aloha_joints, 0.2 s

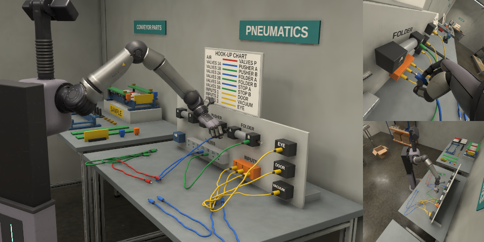R joints 146 31 -33 91 112 38 -42, 399 -588 1030, 29 -18 -94, -52 -85 0, 3, tips 17 27 90, 15 47 92, 5 39 52, -9 37 47. Torso joints 825. Base. Camera -1099 -1292 1488, 84 49 -23, 51 -86 1
[2.555, 0.534, -0.583, 1.588, 1.954, 0.657, -0.740, 0.04, 0.017, 0.027, 0.090, 0.015, 0.047, 0.092, 0.005, 0.039, 0.052, -0.009, 0.037, 0.047, 0.825, 0.000, 0.000, 0.000]

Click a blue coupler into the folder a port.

[2.556, 0.534, -0.582, 1.588, 1.954, 0.657, -0.742, 0.00, 0.016, 0.038, 0.085, 0.018, 0.036, 0.085, 0.005, 0.039, 0.052, -0.009, 0.037, 0.047, 0.825, 0.000, 0.000, 0.000]
